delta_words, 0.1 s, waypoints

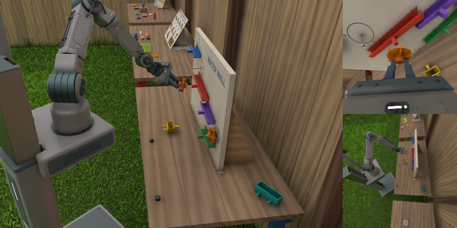R 44 691 1446, 73 65 21, -22 52 -82, 23. Base. Camera 967, 1 52 86, 100 -2 0

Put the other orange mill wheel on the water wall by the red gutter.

R left 7 up 39 away 25 tipnear 19 ccw 11 tipright 8 close 23 B500500500
